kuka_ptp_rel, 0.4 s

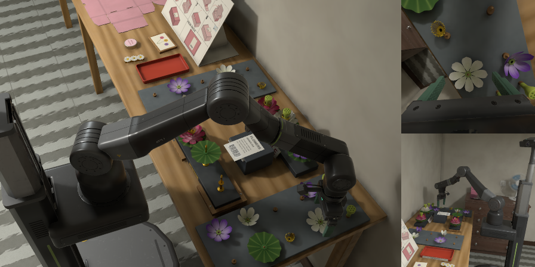R joints 24 65 49 0 66 -7, 656 -332 853, 0 0 -100, 29 96 0, 104. Torso joints 466. Base. Camera 65 -868 2060, 23 61 -76, 94 -34 0

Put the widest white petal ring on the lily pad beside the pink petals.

PTP_REL {A1 -0.02, A2 1.55, A3 0.00, A4 0.00, A5 -1.56, A6 0.02}
